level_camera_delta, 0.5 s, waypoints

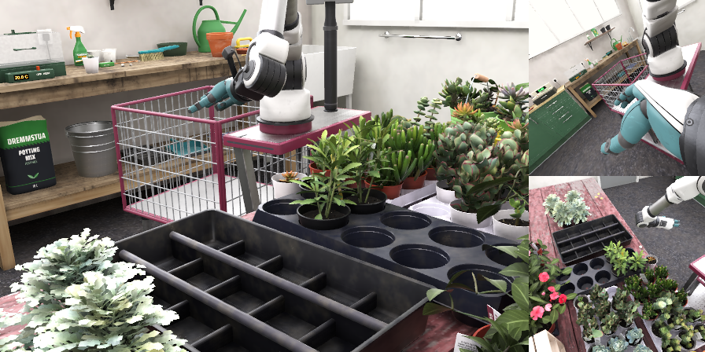R -160 242 1338, -85 47 23, 25 -1 97, 80, tips 15 -1 124, 24 91 125, 6 96 125, -10 40 67. Camera 492, -1 30 95, 100 4 0

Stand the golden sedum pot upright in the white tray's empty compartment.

R513500497481526507458t500522500i500478500m500477500r500499501
